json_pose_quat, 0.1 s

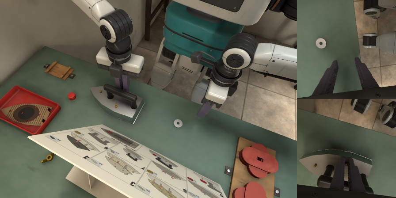R 402 -122 53, 4 1 -100, -26 97 0, 9. L 310 148 54, 0 0 -100, -99 -13 0, 46. Base. Camera 666 118 580, -46 -24 -86, -52 85 4
{"right": {"position": [0.402, -0.122, 0.053], "rotation": [0.022, -0.131, 0.991, 0.003], "gripper": 0.009}, "left": {"position": [0.310, 0.148, 0.054], "rotation": [0.001, -0.750, 0.661, 0.001], "gripper": 0.046}, "base": [0.000, 0.000, 0.000]}

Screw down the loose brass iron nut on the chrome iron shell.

{"right": {"position": [0.402, -0.120, 0.053], "rotation": [0.022, -0.031, 0.999, 0.001], "gripper": 0.000}, "left": {"position": [0.310, 0.148, 0.053]}}
